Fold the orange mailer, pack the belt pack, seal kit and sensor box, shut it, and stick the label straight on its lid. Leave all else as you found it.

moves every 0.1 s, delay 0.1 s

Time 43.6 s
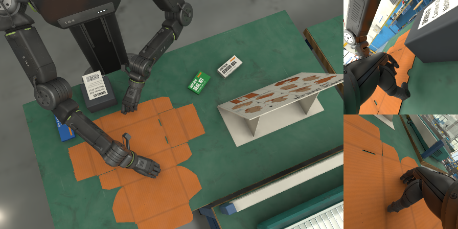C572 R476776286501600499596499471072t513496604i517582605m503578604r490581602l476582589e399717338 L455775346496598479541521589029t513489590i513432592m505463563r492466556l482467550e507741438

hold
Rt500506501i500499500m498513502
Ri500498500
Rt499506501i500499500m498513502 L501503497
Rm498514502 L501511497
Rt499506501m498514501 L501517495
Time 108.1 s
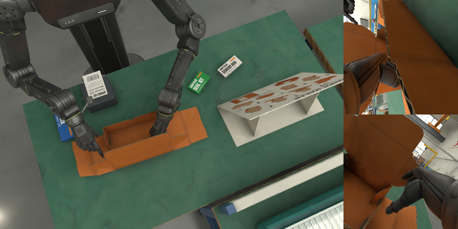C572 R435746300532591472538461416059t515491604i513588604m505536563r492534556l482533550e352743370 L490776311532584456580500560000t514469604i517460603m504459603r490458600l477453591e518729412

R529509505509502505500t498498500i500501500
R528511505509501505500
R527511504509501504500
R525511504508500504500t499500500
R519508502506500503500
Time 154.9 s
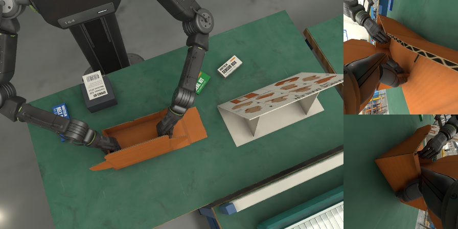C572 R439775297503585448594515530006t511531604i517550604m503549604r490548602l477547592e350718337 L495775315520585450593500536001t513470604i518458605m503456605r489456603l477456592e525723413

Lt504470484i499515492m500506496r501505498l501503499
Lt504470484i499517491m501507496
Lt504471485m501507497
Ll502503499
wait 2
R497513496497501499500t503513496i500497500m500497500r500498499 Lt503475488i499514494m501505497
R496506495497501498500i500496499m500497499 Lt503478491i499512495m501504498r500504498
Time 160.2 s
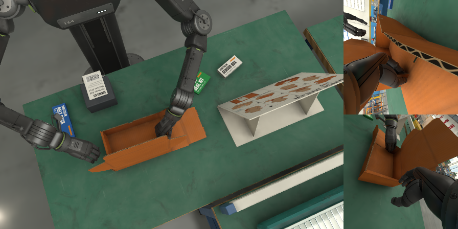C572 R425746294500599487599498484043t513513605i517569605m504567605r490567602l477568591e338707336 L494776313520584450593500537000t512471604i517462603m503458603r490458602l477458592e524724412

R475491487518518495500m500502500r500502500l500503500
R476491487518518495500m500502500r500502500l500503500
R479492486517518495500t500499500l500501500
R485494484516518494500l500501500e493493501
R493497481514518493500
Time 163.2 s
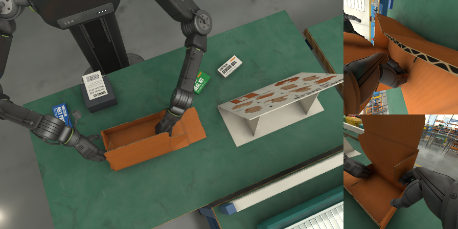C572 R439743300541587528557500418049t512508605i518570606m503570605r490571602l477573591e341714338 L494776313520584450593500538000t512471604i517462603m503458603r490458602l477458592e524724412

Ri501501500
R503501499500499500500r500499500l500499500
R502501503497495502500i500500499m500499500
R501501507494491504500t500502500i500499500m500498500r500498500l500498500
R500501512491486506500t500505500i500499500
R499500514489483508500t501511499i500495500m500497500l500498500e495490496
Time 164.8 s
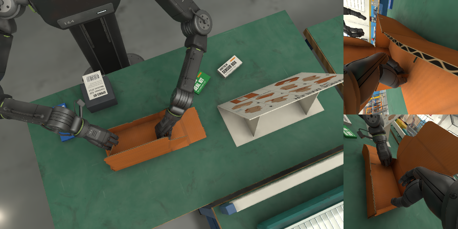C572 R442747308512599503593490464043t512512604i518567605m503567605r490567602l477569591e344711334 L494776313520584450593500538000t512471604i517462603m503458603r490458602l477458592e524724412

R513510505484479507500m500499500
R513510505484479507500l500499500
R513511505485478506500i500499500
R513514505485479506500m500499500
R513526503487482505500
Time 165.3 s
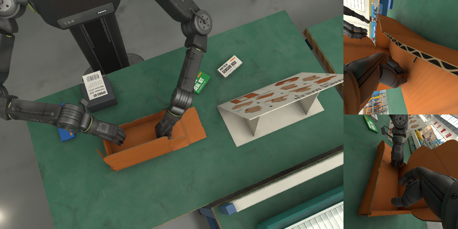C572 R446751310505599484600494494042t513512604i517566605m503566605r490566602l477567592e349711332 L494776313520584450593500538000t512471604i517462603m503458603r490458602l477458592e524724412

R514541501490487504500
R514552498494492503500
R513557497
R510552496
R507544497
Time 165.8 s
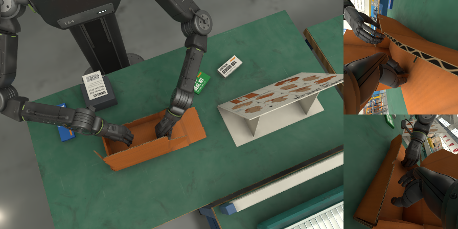C572 R451764310504597474600498509041t513513604i517566605m503566605r490566602l477567592e355715333 L494776313520584450593500537000t512471604i517462603m503458603r490458602l477458592e524724412

R504537498
R502531499
R502522499
hold
hold
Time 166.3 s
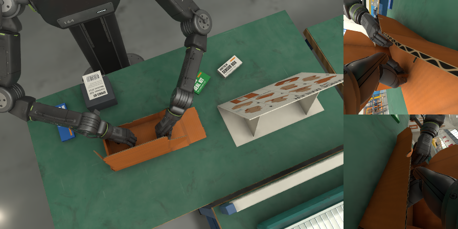C572 R452776310505596473600497509041t511511604i516564605m503566605r490566602l477567592e358720336 L494776313520584450593500537000t511471604i517462604m503458603r490458602l477458592e524724412

Rt503503501i502503501
hold
Ri502504501
Rt504504501 Lt502486496l500502499
Ri503504501 L503507499502498500500t501495499i500501500r500501500l500501500
Ri503505501 L503498499502496500500t500501500i500499500m500499500r500499500l500499500
Rt505505500i503505501 L502489499502494501500
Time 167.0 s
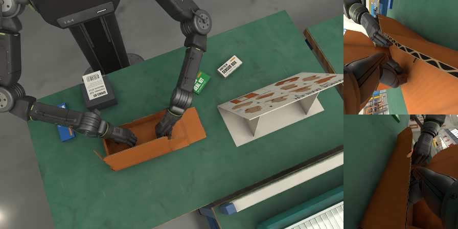C572 R453776310504596473600498509041t511511605i516564605m503566605r490566602l477567592e358720336 L494775314521584450592500538000t511472604i517461604m503458603r490458603l476458593e523724412

Ri504506501 L501480499503491502500t500499500i500501500
L499473499505488505500t501499500i500499500m500499500
Rt504507500i503508502 L497472501507484507500t500500499i500498499m500498500r500499500l500498500
Rt504508500 L496473502509482510500t501506499i500488501m500490501r499487501l500492499
Rt504508500i503509502 L495474503511480511500t501500499i500492501m500495501r500495499l500491500
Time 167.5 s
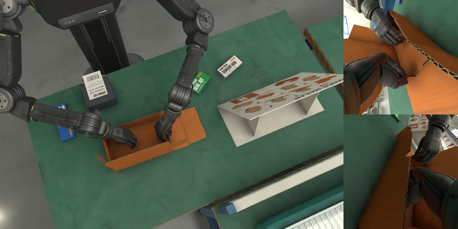C572 R453776310504596473600498509042t513510604i518563605m503566605r490566602l477567592e358720336 L494768314523588458586502551005t511475605i517460603m503456603r490455603l477454593e525723413

Rt504509500 L495474503512479512500t501505499i500489501m500492501r500490499l501488499
Rt504509500i503510501 L495474503512479512500t501501500i500494501r500496499l500494499
Rt504510500 L496475504512479512500t501507501i500489501m500490501r500492500l500492499
Ri503510501 L497476504511479512500t500501501i500495501m500496501r500497500l499498500
Ri503511501 L500481507510480512500t500504500i500493500m500493500r500494500l499494500
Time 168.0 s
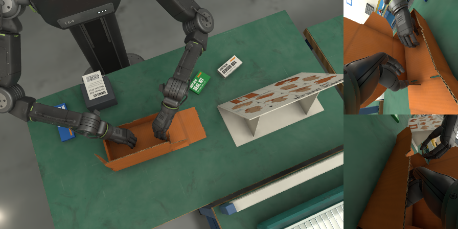C572 R453776310505596473600497509041t513511605i518564605m503566605r490566602l477567592e358720336 L491757317517596478568504573026t513481604i517444605m503443605r489442602l477440591e525723411

Rt504510500 L503487509508480512500t500499500i500498500m500498500r500499500l500499500
Rt504510499 L507494513506480513500t500504500i500494500m500495500r500495500l500495500
L511500516504479514500t500501500i500498500m500498500r500498500l500498500
Ri503511500 L513503519503478514500t500505500i500495500m500495500r500495500l500495500
Rt504510499 L514504520502478514500t500501500i500499500m500499500r500499500l500499500
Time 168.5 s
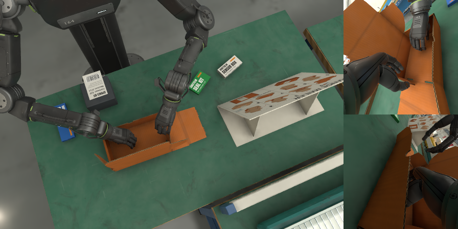C572 R452776309505596473600497509041t513512605i518564605m503566605r490566602l477567592e358720336 L492753323505599490545507589034t512484604i518438606m503438605r489437602l477435592e526723415

Ri503511500 L515505520502477514500t500505500i500495500m500495500r500495500l500495500
Ri503511501 L515505520502478514500t500501500i500499500m500499500r500499500l500499500
Rt504510500 L514505520503478515500t500505500i500495500m500495500r500495500l500496500
L514505520503478515500t500502500i500499500m500499500r500499500l500499500
L514505520503477515500t500505500i500495500m500495500r500495500l500497500
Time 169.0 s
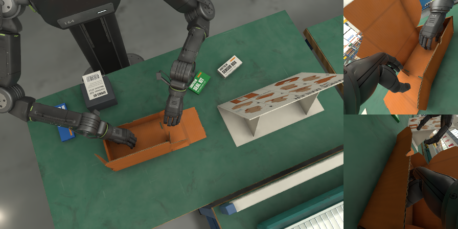C572 R452776309505596473600498509041t513512604i518565605m503566605r490566602l477567592e358720336 L497754331488599491515511598044t512489605i518432606m503432605r489432602l477430592e527725427

Ri502512501 L514506520502477514500t500502500i500498500m500498500r500498500
Rt504511499 L513509518502478513500t500505500i500495500m500495500r500495500l500497500
L511515515502478511500t500502500i500498500m500498500r500498500
L509528508501478508500t501505500i500496500m500496500r500496500l500495499
L506542502501477505500t501502500i500498500m500498500r500498500l500497500
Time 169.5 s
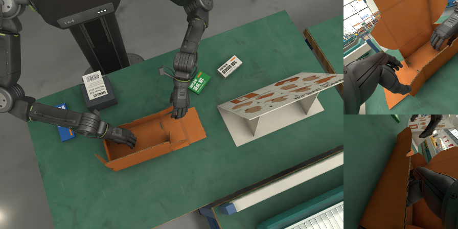C572 R452776310505596473600497509040t512513605i517565605m503566605r490566602l477567592e358720336 L500757339474596487483508598053t512493605i518428606m503428605r489427602l477427592e526727438

L505547495501477503500t500506500i500494500m500494500r500494500l500495498
L505546490501479501500t500502500i500498500m500497500r500497500l500498500
Ri503512500 L508534481500482500500t500507500i500493500m500493500r500493500l500494498
L512523472500485500500t500503500i500497500m500497500r500497500l499496499
L513512463500489500500t500508500i500493500m500493500r500493500l500494497
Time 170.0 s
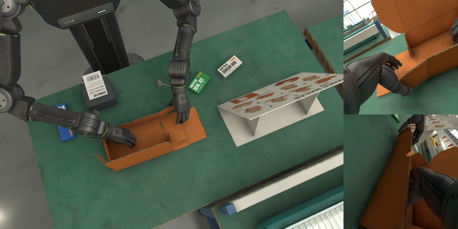C572 R452776310505596473600497509040t512513604i517566605m503566605r490566602l477567592e358720336 L502771337475595480456507590068t513501605i518420606m503421605r489420603l477420590e516736441

L511506458t500503500i500497500m500497500r500497500l500497499
L505503462502500499500t500508499i500494499m500493500r500493500l500494497
Ri504512501 L498502470503507499500t500506498i500496499
Rt505510499 L493502479504511499500t500506498e507491475
L490502485505513499500t501503499
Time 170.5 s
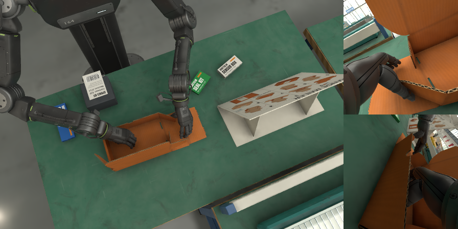C572 R452776310505596473600498509040t512513604i518566605m503566605r490566602l477567592e358720336 L504773324476595481453506588081t512510603i518412605m503412606r489412603l477413586e511739428

L487502488505514499500
L484503489505514499500t501499500
L476503487504512499500
L468502485t501498501l500501500
L461502483502504500500t502498501
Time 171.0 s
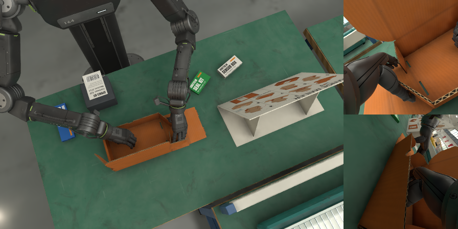C572 R452776309505596473600497509040t513513604i518565605m503566605r490566602l477567592e358720336 L499773320475596490468501595081t513511602i518412605m503412606r489411603l477412586e513736420

L457502482t502497500r500501500
Ri503513501 L457502483t504498500i501501500
L460501484t504498500
Rt505511500 L471501488t505498501i501499500
Lt505499501
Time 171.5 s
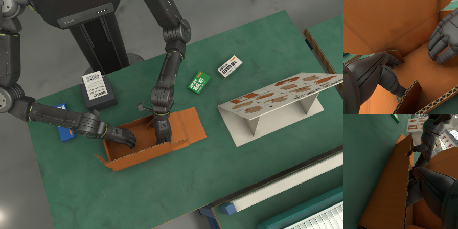C572 R452775309506596474600497509039t513514604i518565606m503566605r490566602l477567592e358720336 L482773314475597493471500596081t513507603i518414605m503412606r489412603l477413586e505738413

Rt504508500i503514500 Lt502498500
Rt504504500
Rt503501500 Lm501500499
Rt503498500 Lt499501500
Rt503496501
Rt503494501i503516499 Lt499501500
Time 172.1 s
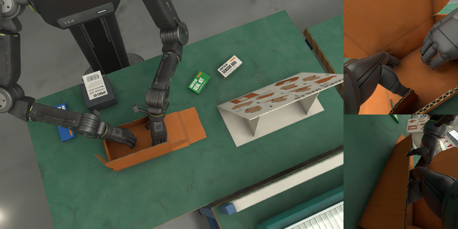C572 R453776309506596474600496509031t514521604i518564606m503566605r490566602l477567592e358720336 L479773313475597493471500596079t515504604i518413605m503413605r489412603l477413586e503739411

Rt502493501 L502503499
Rt502491501 Lm501498500
Rt502490502i503516500 L502503499t499501499
Rt502488502
Rt502487502 Lm500499500
Rt502485502i503517500 Lt499501500m499499500
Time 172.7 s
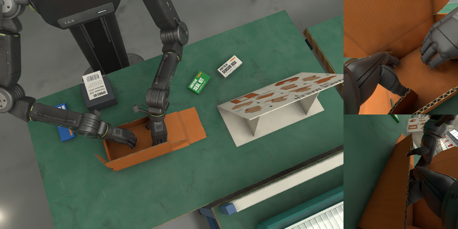C572 R453776309505596474600497509032t514520603i518565604m503566605r490566602l477567592e358720336 L479774313475597493471500596079t514504603i518413605m504412605r489412603l477413586e503739411

Rt502484502
Rt502483502
Rt502482502
Rt502481501i502511500
Rt503481501i501505501
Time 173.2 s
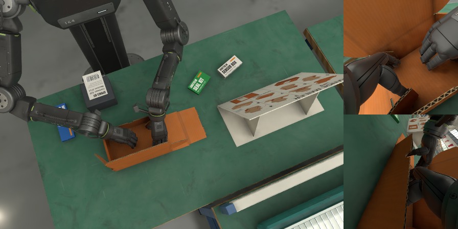C572 R453776310505596474600497509040t512518604i519575605m503566605r490566602l477567592e358720336 L479774313475597493471500596079t513504604i518413605m504412605r489412603l477413586e503739411

Rt501496501i499498501m500499500 Lt500501500m499500500
Rt501508499i499492500m500497499
Rt503518496i499486500m500494499
Rt504523493i499481499m500493498 Lt501501500
Rt504519495i500482499m500496499 Lm501500500
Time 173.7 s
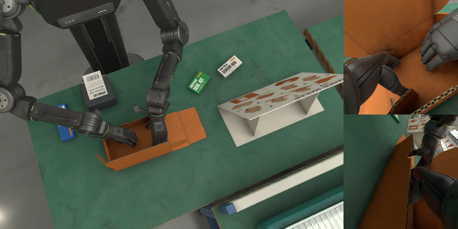C572 R453776310505596474600497509039t511519603i518579605m503563605r490566602l477567592e358720336 L479774313475597492471500596079t512504604i518413605m502412605r489412603l477413586e503739411

Rt501503499i500482499m501500500
Rt498476506i501488501m500507502
Ri501488502
Rt499478504i501487501
Rt500477503i502486500
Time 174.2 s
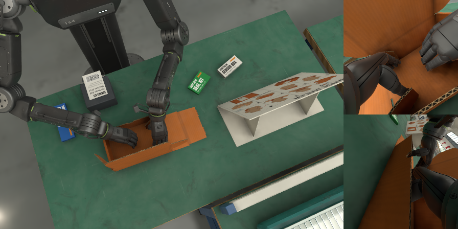C572 R454776310508596474599494510026t513530601i517573605m504564605r490566602l477567592e358720336 L480774313475597493471500596079t513504604i518413605m503413605r489412603l477413586e503739411

Rt501477503i502485500
Rt501476503i502485500 Lm500499500
Rt502475502i501484500
Rt502475501i501484499
Rt503475501i501483499
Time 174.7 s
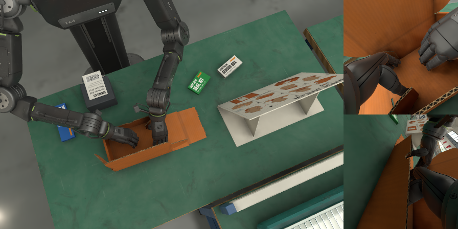C572 R455776310507596474599495509034t511521603i517570606m503565605r490566602l477567592e358720336 L480774313475597493471500596079t513504604i518413605m504413605r489412603l477413586e503739411

Rt504476500i501483498
hold
Rt507490499
Rt507499500i501493499
Rt506506501i502497500
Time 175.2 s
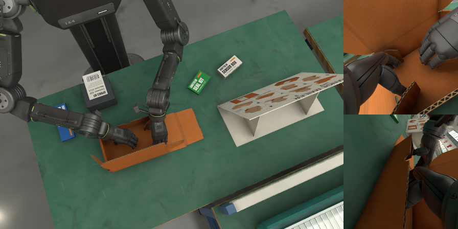C572 R454776309506596474599496509055t510495603i517558604m503565605r490566602l477567592e358720336 L480774313475597493471500596079t513504604i518413605m504412605r489412603l477413586e503739411

Rt506509501i502499501
Rt507513501i502500501
Rt507516501i502501502
Rt507518500i502501502 L500501499
Rt507520500i502501502
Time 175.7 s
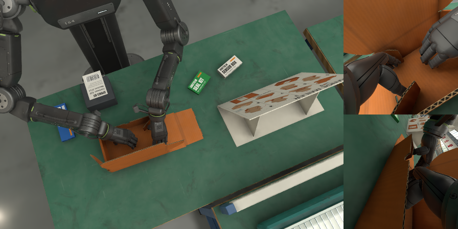C572 R453776309505596473600497509053t511498604i518560604m503565605r490566602l477567592e358720336 L479774313475597493471500596079t513504604i518413605m503412605r489412603l477413586e503739411

Rt507521499i502502502 Lt501501500
Rt507522499i502503502
Rt507522498
Rt507521498i502504502
Rt507519498i502505501
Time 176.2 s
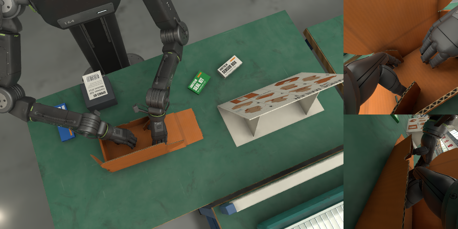C572 R453776309506596473600497509040t512511604i518561605m503565605r490566602l477567592e358720336 L479774313475597493471500596079t513504604i518413605m503412605r489412603l477413586e503739411

Rt506515498i502506501
Ri502507501
Rt505508499i503507501
Rt505505500i503508501 Lm500500499
Rt504502501
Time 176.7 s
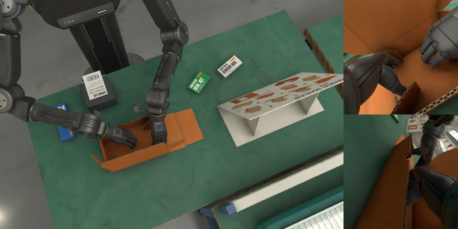C572 R453776309506596474600496509029t514522603i517562605m503565605r490566602l477567592e358720336 L479774313475597493471500596079t513504604i518413605m503412605r489412603l477413586e503739411

Rt503499502i503509502
Rt503496502i503510502 Lm500499500
Rt502494502i503511502
Rt502492502i503512501 Lt501501499m500499501
Rt502490502i503513501
Rt501488502i503514501
Rt501486502i503515501
Rt501484502i504516501
Rt500482502i504517500
Rt500480502i504518500
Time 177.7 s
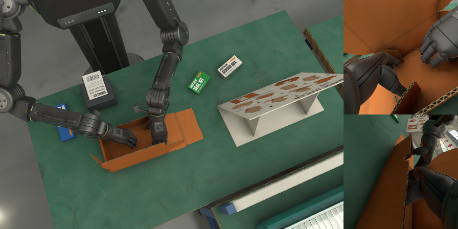C572 R453776309506596474600497509028t515523603i517561605m503565605r490566602l477567592e358720336 L479774313475597493471500596079t514504603i518413605m503412606r489412603l477413586e503739411

Rt500479502i504519500
Rt500477501i504517500
Rt500476501i503515500 Lt500499501i500501500m500504500r500502500l500502502
Rt500475500 L509501501m500501500r500500499l500500501
Rt500473500 L522501506t499499501m500503500r500502499l500502502
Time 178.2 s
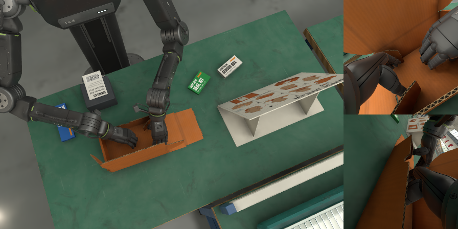C572 R454776310505596474600497509033t513521604i518566605m503565605r490566602l477567592e358720336 L480774313475597493471500596078t514504603i518414605m503413606r489413603l477414586e503739411

Rt500473499 L538502511m500499500r500499500l500501500
Rt501474499i502512500 L551502516
Rt502476498 L559499518499501499500t500502500r500499500
Rt504487498i502510500 L562497520499503497500t500503500i499500500m500502499r500502500l500500501
Rt504497499 L557492519497507493500t500505500i500499500m500499500r500499500l500498500
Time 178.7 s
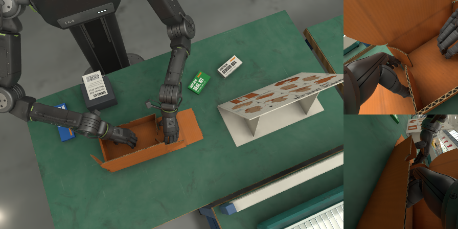C572 R453776310506596474599496509058t510497604i518570605m503565605r490566602l477567592e358720336 L493774318475597493472500596077t513503604i518414605m503414606r489413602l477415587e510737417

Rt504504501i502507501 L548488516496511489500t500502500m500501500r500501500l500500501
Rt505508501i502506501 L538484514494514486500t500503499i500498499m500497500r500497500l500498499
Rt505512501i502505501 L533483512494515484500t500501500i500501500m500499500r500499500l500499500
Rt505515500i502504501 L529484511494515484500t500503499i500498499m500497500r500497500l500498499
Rt505517500i502502501 L527485509494514486500
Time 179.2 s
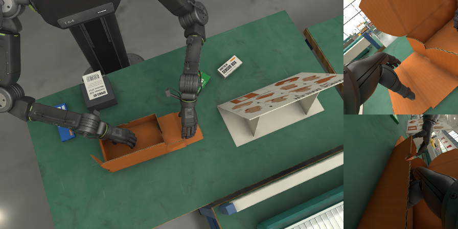C572 R452776310507596474599496509060t511496604i518572605m503565605r490566602l477567592e357720336 L511769325488599489486509599081t513508604i518413605m503413605r489412602l477413586e522730427

Rt506516500i502500501 L521489506496511489500m500498500
Rt506515500i501499501 Li500499500
Rt506515500i501498501
Rt506516500i501497501
Rt506517500i501497501
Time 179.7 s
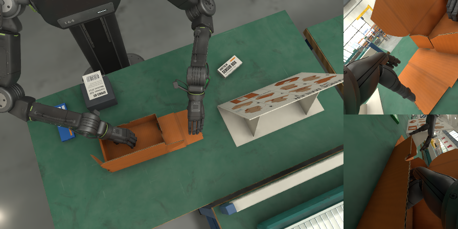C572 R453776310506596474599496510051t511504604i518571606m503565605r490566602l477567592e358720336 L519764328500599485500515599081t513510603i518410604m503410605r489410602l477412586e528725431

Rt507517499i501496501
Rt507517499
Rt507516499i501495500
Rt507516499i501494500
L500502497
